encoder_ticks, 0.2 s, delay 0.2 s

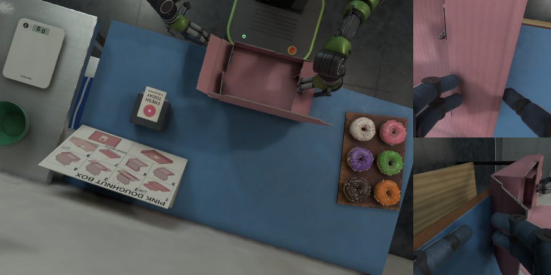R joints 36 -4 97 19 -96 -118, 410 -286 49, 18 84 -52, -2 53 85, 21, tips 0 -20 145, 12 19 147, -12 19 147. L joints -15 -1 106 -29 -101 -74, 485 142 65, 22 -22 -95, -3 97 -24, 45, tips 0 31 146, 12 -33 146, -12 -29 146. Torso joints 679. Base. Camera 793 -157 1377, -3 -1 -100, -28 96 0
2463,2008,3148,2267,954,707,21,0,-20,145,12,19,147,-12,19,147,1876,2033,3252,1719,897,1205,45,0,31,146,12,-33,146,-12,-29,146,679,0,0,2048

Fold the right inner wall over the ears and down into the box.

2421,1986,3192,2285,943,763,31,0,-25,145,12,24,147,-12,24,147,1872,2032,3240,1712,903,1211,41,0,29,145,12,-30,146,-12,-29,146,678,0,0,2048
